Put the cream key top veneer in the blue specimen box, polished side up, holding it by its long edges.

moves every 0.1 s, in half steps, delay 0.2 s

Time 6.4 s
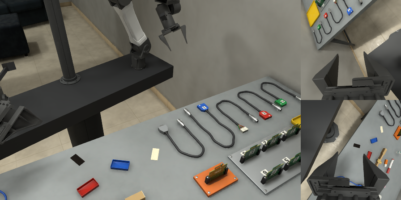C537 R417615376546586520583465457075 L534615500545577455411545488075

hold
L496502492504506498500
L492504478509518495500
L485504456516532490500
L480506434522544487500
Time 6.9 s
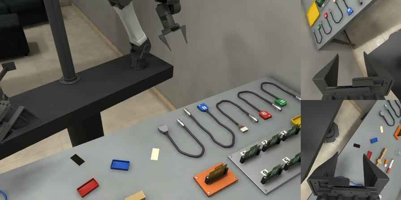C537 R417615376546586520583465457075 L534615500545577455411545489075

L477504415525556482500
L477504403528566479500
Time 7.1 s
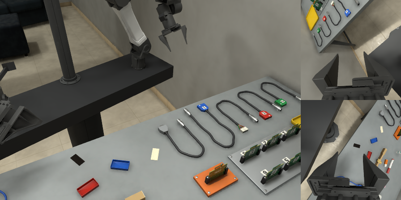C537 R417615376546586520583465457075 L533615497543578454412548499075

L477506394529570475500
L475512387526572472500
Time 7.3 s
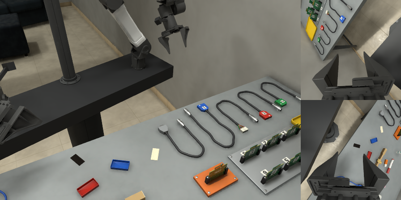C537 R417615376546586520583465457075 L532615489539579453416552518075

L474514384524574471500
L474514382524574471500
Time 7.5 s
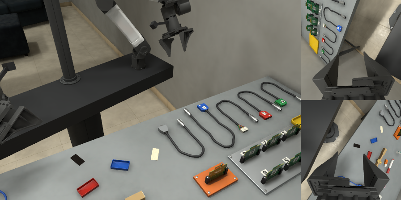C537 R417615376546586520583465457075 L530615479535580452428556541075

L474514382523574470500
L477512381520574464500
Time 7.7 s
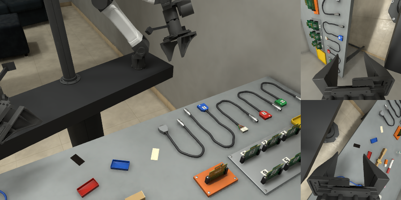C537 R417615376546586520583465457075 L527615468530581450446558561075

L480510381515576460500
L477510384511574459500
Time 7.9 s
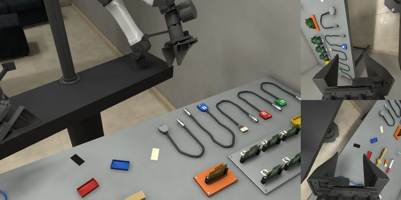C537 R417615376546586520583465457075 L524618458525583450467556576075

L475512387509574458500
L473516389506574458460
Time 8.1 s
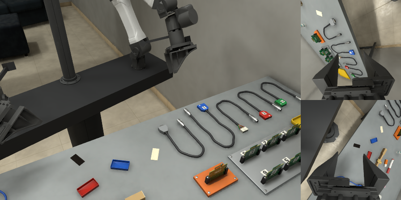C537 R417615376546586520583465457075 L522619447522583448493554584075

L473518386504574459460
L474520382501574459465
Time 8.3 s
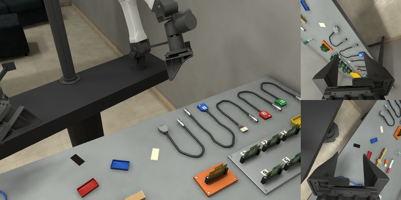C537 R417615376546586520583465457075 L520621437520582446519551584075

L470520383498574459500
L464522384495574462500
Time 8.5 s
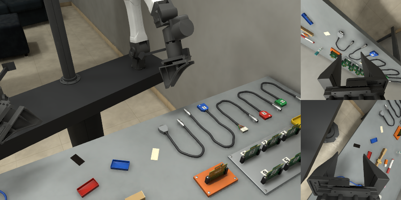C537 R417615376546586520583465457075 L517623427517581443545545577046

L463526388492574462500
L469530391490572463500
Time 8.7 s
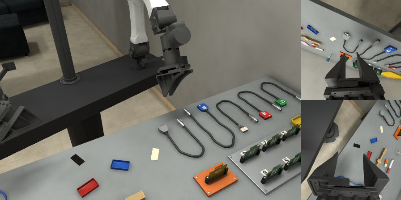C537 R417615376546586520583465457075 L515625416514579440566538564033

L472536393485570462500
L472542390484570463500
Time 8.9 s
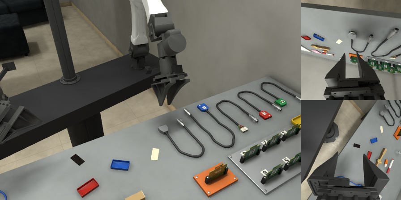C537 R417615376546586520583465457075 L511628406508576436584530546033

L473550399483566465500
L474556413483560470500
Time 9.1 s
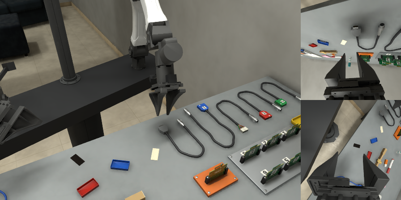C537 R417615376546586520583465457075 L509631397503573432595520525033

L481556439487542478500
L489548460
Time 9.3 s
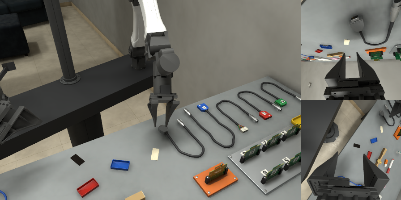C537 R417615376546586520583465457075 L507635388496570429599510504033

L495532475
L496516483497502500500
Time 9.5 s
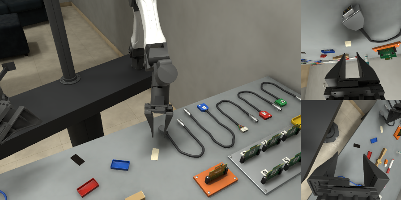C537 R417615376546586520583465457075 L505641382491568427599502489033

hold
L496500489
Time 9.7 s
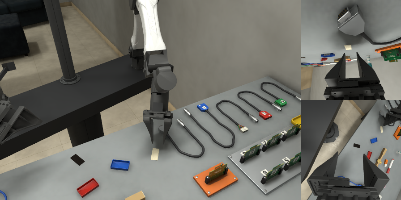C537 R417615376546586520583465457075 L505645381490567427599500487033

hold
L492502488502502501500
